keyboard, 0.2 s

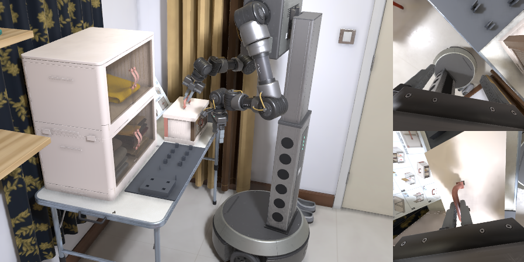R -40 795 2017, -39 91 13, 87 41 -28, 10. L 121 897 1782, 0 100 1, -23 0 97, 107. Base. Camera 1006, 1 44 90, 100 -2 0

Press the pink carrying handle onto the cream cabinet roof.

R> d1 f3 x10
